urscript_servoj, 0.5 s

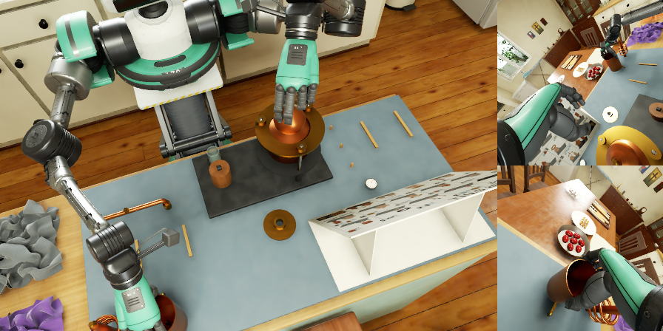R joints 94 23 -71 52 59 -68 28, 735 -175 121, 0 0 -100, 100 1 0, 78, tips 15 0 125, 21 92 126, 4 93 126, -12 89 122, -28 90 109. L joints 101 59 -48 108 89 -90 21, 480 200 343, 12 -6 -99, -87 47 -14, 37, tips 16 -20 124, 24 -73 126, 6 -73 125, -9 -40 66, -21 -39 59. Torso joints 233. Base. Camera 930 13 929, -51 11 -85, 31 95 -7
servoj([1.6350, 0.4023, -1.2391, 0.9034, 1.0318, -1.1848, 0.4860]) # right
rq_move(49) # right
set_thumb([0.015, 0.000, 0.125]) # right
set_index([0.021, 0.092, 0.126]) # right
set_middle([0.004, 0.093, 0.126]) # right
set_ring([-0.012, 0.089, 0.122]) # right
set_little([-0.028, 0.090, 0.109]) # right
servoj([1.7553, 1.0323, -0.8344, 1.8910, 1.5530, -1.5688, 0.3639]) # left
rq_move(156) # left
set_thumb([0.016, -0.020, 0.124]) # left
set_index([0.024, -0.073, 0.126]) # left
set_middle([0.006, -0.073, 0.125]) # left
set_ring([-0.009, -0.040, 0.066]) # left
set_little([-0.021, -0.039, 0.059]) # left
set_torso([0.233])
set_base([0.000, 0.000, 0.0000])

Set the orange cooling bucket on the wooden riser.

servoj([1.6472, 0.4083, -1.2323, 0.9201, 1.0324, -1.2062, 0.4905]) # right
rq_move(92) # right
set_thumb([0.017, 0.044, 0.120]) # right
set_index([0.020, 0.066, 0.124]) # right
set_middle([0.004, 0.078, 0.124]) # right
set_ring([-0.012, 0.082, 0.122]) # right
set_little([-0.027, 0.089, 0.109]) # right
servoj([1.7554, 1.0351, -0.8326, 1.8944, 1.5548, -1.5691, 0.3651]) # left
set_thumb([0.015, -0.020, 0.124]) # left
set_middle([0.006, -0.073, 0.126]) # left
set_ring([-0.010, -0.040, 0.066]) # left
